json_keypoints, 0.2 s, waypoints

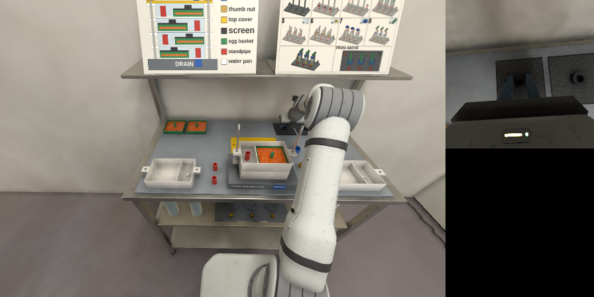R 775 -178 31, 50 2 -87, 2 -100 -1, 25. Base. Head 1 43. Camera 6 152 572, 73 2 -68, 2 -100 0
{"arm": {"points": [715.6, -180.1, 134.5, 775.1, -155.7, 30.7, 775.8, -200.7, 30.3]}, "base": [0.0, 0.0, 0.000], "head": [0.025, 0.752]}

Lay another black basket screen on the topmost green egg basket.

{"arm": {"points": [710.7, -175.0, 157.1, 769.5, -163.8, 52.6, 769.5, -183.8, 52.4]}, "head": [0.020, 0.751]}
